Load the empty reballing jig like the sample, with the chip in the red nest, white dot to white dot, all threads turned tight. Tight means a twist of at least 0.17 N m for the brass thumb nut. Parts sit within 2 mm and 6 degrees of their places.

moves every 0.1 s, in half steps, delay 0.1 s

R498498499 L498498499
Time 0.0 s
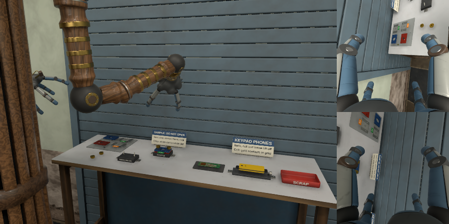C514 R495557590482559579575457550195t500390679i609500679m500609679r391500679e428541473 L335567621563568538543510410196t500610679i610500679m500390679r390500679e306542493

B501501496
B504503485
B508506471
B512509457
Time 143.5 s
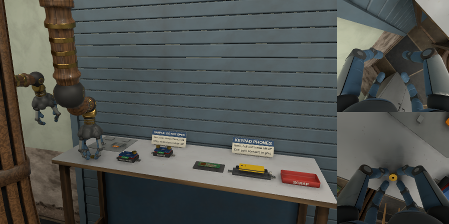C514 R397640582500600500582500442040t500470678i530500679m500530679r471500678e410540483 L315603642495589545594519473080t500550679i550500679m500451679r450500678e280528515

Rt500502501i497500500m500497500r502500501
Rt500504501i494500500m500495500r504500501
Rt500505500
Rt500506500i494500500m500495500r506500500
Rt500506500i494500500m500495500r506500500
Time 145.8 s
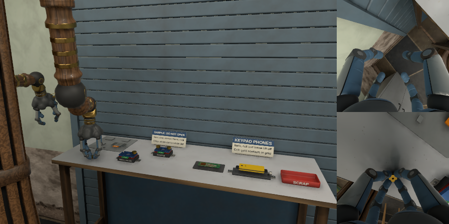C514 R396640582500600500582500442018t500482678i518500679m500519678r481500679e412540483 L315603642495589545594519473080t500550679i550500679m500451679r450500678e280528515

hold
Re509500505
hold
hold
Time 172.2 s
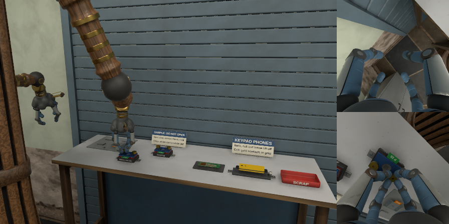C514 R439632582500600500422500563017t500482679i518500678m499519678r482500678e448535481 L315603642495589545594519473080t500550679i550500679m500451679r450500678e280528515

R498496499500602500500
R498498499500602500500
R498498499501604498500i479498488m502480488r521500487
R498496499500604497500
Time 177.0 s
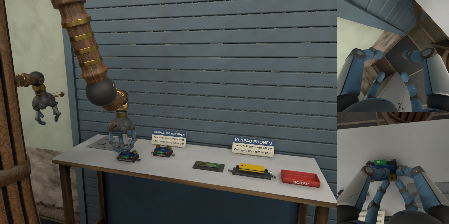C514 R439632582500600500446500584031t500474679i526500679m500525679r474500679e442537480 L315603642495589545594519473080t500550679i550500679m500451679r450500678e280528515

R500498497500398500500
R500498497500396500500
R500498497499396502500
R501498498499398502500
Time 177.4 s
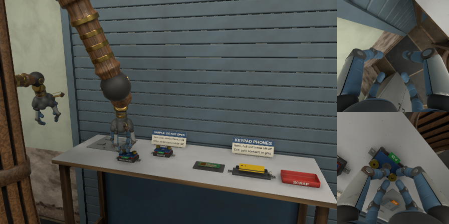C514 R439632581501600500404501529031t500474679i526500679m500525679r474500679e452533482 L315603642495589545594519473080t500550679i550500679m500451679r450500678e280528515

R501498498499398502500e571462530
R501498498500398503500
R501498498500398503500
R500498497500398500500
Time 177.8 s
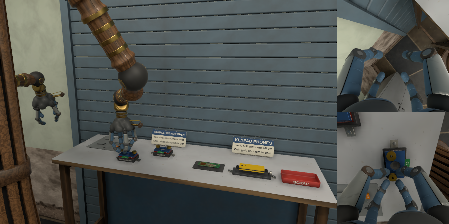C514 R439632582500600500417500444031t500474679i526500679m500525679r474500679e470523490 L316603642495589545594519473080t500550679i550500679m500451679r450500678e280528515

R500498497500398500500
R498498499500398503500
R501496498500398503500
R501496498499398502500
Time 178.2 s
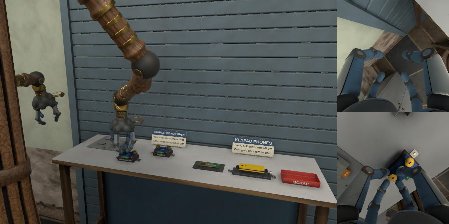C514 R439632581500600500482500402031t500474679i526500679m500525679r474500679e480512499 L315603642495589545594519473080t500550679i550500679m500451679r450500678e280528515

R498498499499398502500
R498498499500428500500
R501498498502472501500
hold
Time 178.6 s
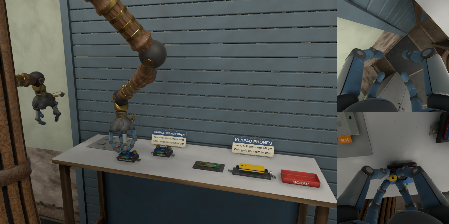C514 R439632582500600500534500406031t500474679i526500679m500525679r474500679e484505506 L315603643495589545594519473080t500550679i550500679m500451679r450500678e280528515

hold
Rt500501500m500499500r502500500
R500498497500502500500t500505500i496500500m500495500r506500500
R500498497500508500500
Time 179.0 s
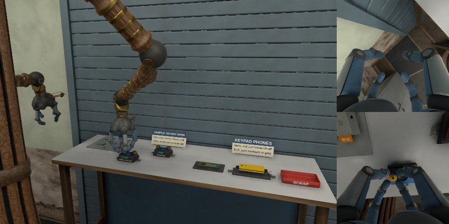C514 R439632581500600500533500406029t500476679i525500679m500524679r476500679e484505506 L315603642495589545594519473080t500550679i550500679m500451679r450500678e280528515

R500498497500518500500t500505500i495500500m500495500r506500499
R500498497500552500500t500505500i495500500m500495500r506500499
R498500499500586500500t500501500i495500500m500495500r506500500
R500500497500600500500t500501499i499500499m500498499r501500499
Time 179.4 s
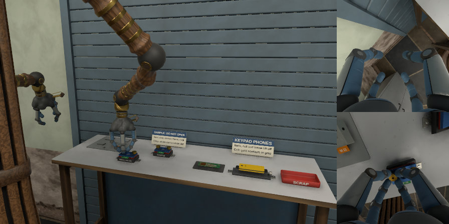C514 R439631582500600500505500400020t500480680i521500679m500520680r481500679e483508503 L315603642495589545594519473080t500550679i550500679m500451679r450500678e280528515

R500500497500604500500t500506496i491500495m499490494r509500495
R500502497501604498500t500513493i483501490m499483490r517500490
R500500497500604497500t500516491i478501487m499478486r522500486
R500498497498604499500m500479488
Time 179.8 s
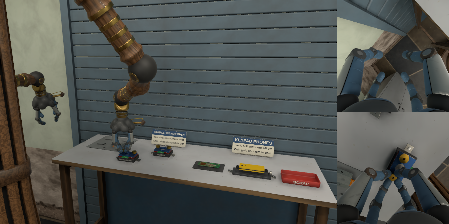C514 R439632582500600500425500434018t500481678i519500678m500518678r482500679e472521491 L315603642495589545594519473080t500550679i550500679m500451679r450500678e280528515

R500498497501602498500
R500498497501602498500m500479488r521499487
R500498497500604500500
R500498497500604500500
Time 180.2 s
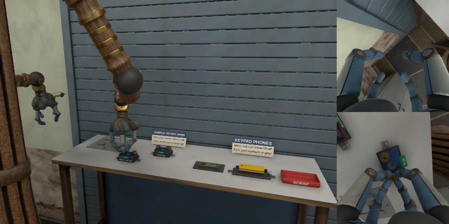C514 R439632582499600500400499498017t500481678i519500678m500518678r482500678e463528485 L315603642495589545594519473080t500550679i550500679m500451679r450500678e280528515

R498498496500602497500
R498498496500602497500
R498498499501602498500
R498496496500604500500e448514495
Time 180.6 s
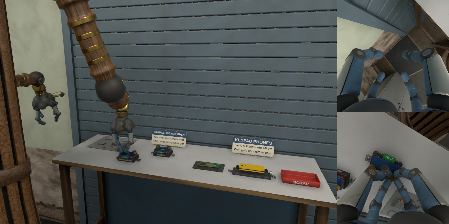C514 R439632582500600500429500570017t500482678i519500678m500518678r482500678e447535481 L315603642495589545594519473080t500550679i550500679m500451679r450500678e280528515

R498496496500604500500
R498498499500602497500
R498496499500602497500
R498496496500600500500
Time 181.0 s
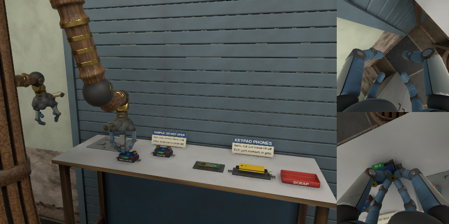C514 R439632582500600500511500599017t500482678i519500678m500519679r482500678e434538480 L315603642495589545594519473080t500550679i550500679m500451679r450500678e280528515

R500498497500598500500
R498498499501598498500
R498496499501598498500e490502500
R500496497500596500500
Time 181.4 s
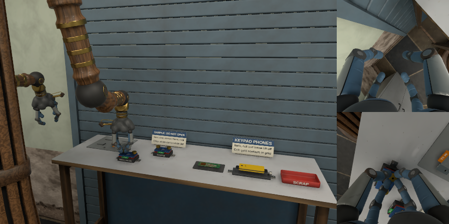C514 R439632581500600500576500565017t500482678i519500678m500519679r482500678e430539480 L315603642495589545594519473080t500550679i550500679m500451679r450500678e280528515

R500496497500594500500
R498496499500594500500
R500496497502594501500
R500496497503594500500
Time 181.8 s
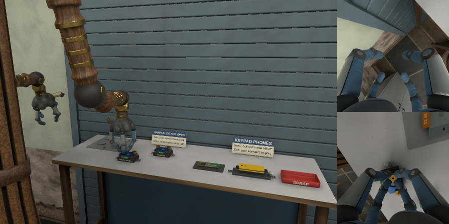C514 R439632581499600500600501497017t500482678i519500678m500519679r482500678e428539480 L315603642495589545594519473080t500550679i550500679m500451679r450500678e280528515

R500496497501594498500
R500496497500594500500
R498496499500594500500
R500496497500594500500
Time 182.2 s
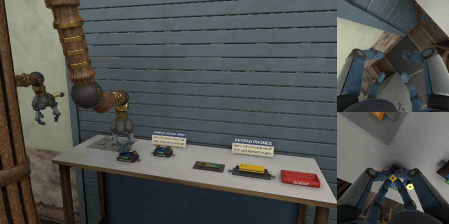C514 R439632582500600500573500431017t500482678i519500678m500519679r482500678e426539481 L315603642495589545594519473080t500550679i550500679m500451679r450500678e280528515

R500496497500594500500i480499488m501478487
R500496497500590500500
R500496497500560500500
R500496497501524498500
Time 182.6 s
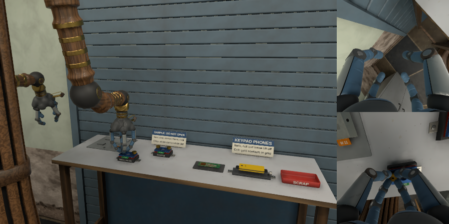C514 R439632582499600500519500402017t500482678i519500678m500518678r482500678e425540481 L315603642495589545594519473080t500550679i550500679m500451679r450500678e280528515

hold
hold
R500496497500498500500t500512493i483500490m500482489r518500489
R500496497500496500500t500505497i493500496m500492496r508500496
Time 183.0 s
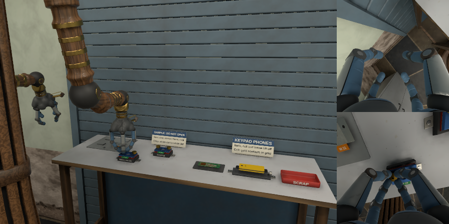C514 R439632581500600500517500402017t500481678i519500678m500518678r482500678e425540480 L315603642495589545594519473080t500550679i550500679m500451679r450500678e280528515

R500496497500492500500t500499500i501500500m500501500r499500500
R500496497500482500500t500499500e512500501
R500498497500450500500t500499500i501500500m500502500r498500500
R501498498502420501500t500498499i501499499m500502499r498500499
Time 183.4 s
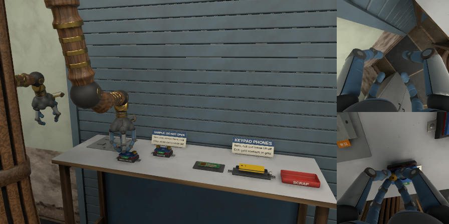C514 R439632581500600500537500407022t500479679i521500679m500520679r480499679e426540480 L315603642495589545594519473080t500550679i550500679m500451679r450500678e280528515

R500498497502408501500t500496500i504499500m500505500r495501500
R500498497500408500500t500495500i505500500m501505500r495501500
R500500497500408500500t500497500m500504500
R501500498500406500500t500499500i502501500m500502500
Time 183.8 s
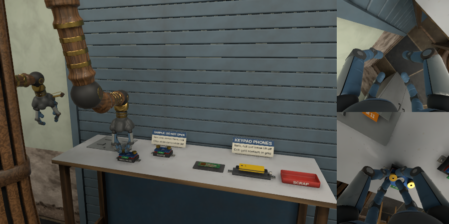C514 R439631582500600500584500446031t500475679i525500678m500525679r475500679e426540480 L315603642495589545594519473080t500550679i550500679m500451679r450500678e280528515

R500498497500406500500
R500498497500406500500e516496502
R500500497500406500500
R502500497500406500500
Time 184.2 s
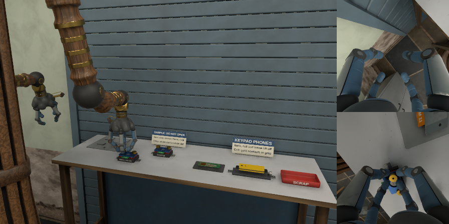C514 R439632582500600500597500525032t500475679i526500678m500526679r474500679e429539480 L315603642495589545594519473080t500550679i550500679m500451679r450500678e280528515

R500498497500404500500
R500498497500402500500
R501498498500402500500e523498503
R501498498500402500500
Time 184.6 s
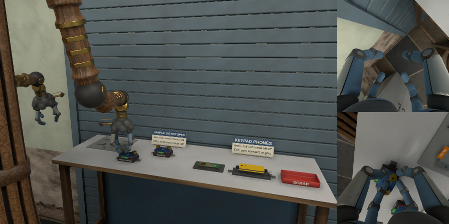C514 R439632582500600500554500584032t500475679i526500678m500526679r474500679e431539480 L315603642495589545594519473080t500550679i550500679m500451679r450500678e280528515

R501498496500402500500
R500498497500400500500
R501498498500398500500e538492504
R500498497500398500500
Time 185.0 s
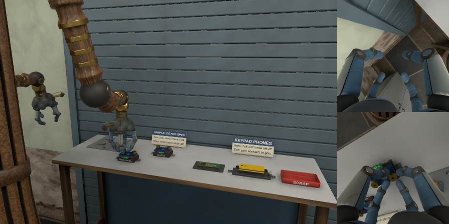C514 R439632582500600500479500598032t500475679i526500678m500526679r474500679e437538480 L315603642495589545594519473080t500550679i550500679m500451679r450500678e280528515

R502498497500398500500
R500500497499398502500e557484509
R500500497499398502500
R500498497500398500500
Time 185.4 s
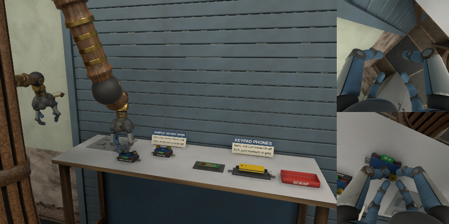C514 R439632582500600500416500554032t500475679i526500678m500526679r474500679e448535481 L315603642495589545594519473080t500550679i550500679m500451679r450500678e280528515

R500498497500398500500
R501498498500396500500e573464524
R501498498499396502500
R500498497499398502500
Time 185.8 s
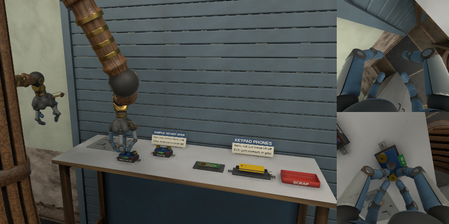C514 R439632582501600500401501487032t500475679i526500678m500526679r474500679e459530484 L315603642495589545594519473080t500550679i550500679m500451679r450500678e280528515

R500498497500404503500
R500496497500438503500
hold
R500498497500498500500
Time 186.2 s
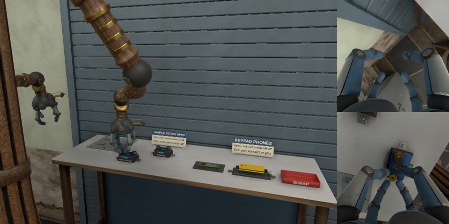C514 R439632581500600500424500435032t500475679i526500678m500526679r474500679e471522490 L316603642495589545594519473080t500550679i550500679m500451679r450500678e280528515

R501498498500500500500
hold
Rt500502500i499500500m500498500r502500500
R500500497t500504500i496500500m500495500r505500500
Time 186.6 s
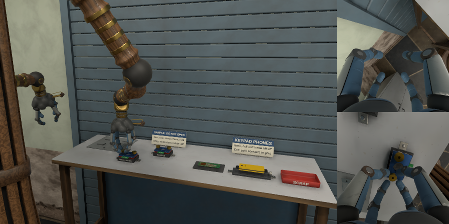C514 R439632582500600500424500435031t500475679i526500678m500526679r474500679e471522490 L315603642495589545594519473080t500550679i550500679m500451679r450500678e280528515

R500500497500502500500t500504500
R500500497500508500500t500504500i496500500m500495500r505500500
R500500497500516500500t500504500i496500500m500495500r505500500
R500500497500546500500t500499500i496500500m500495500r505500500
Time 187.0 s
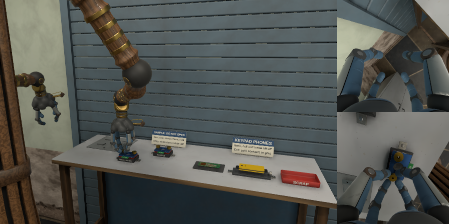C514 R439632582500600500420500440022t500479679i522500679m500521679r479500679e470523490 L315603642495589545594519473080t500550679i550500679m500451679r450500678e280528515

R500500497500580500500t500499500i498500501m500500499r500500499
R500500497501596498500t500508496i491500495m499489494r511499494
R501500496501600498500t500516492i480500488m499480488r521497487
R500498497501600498500t500521488i473500481m499472482r529498482
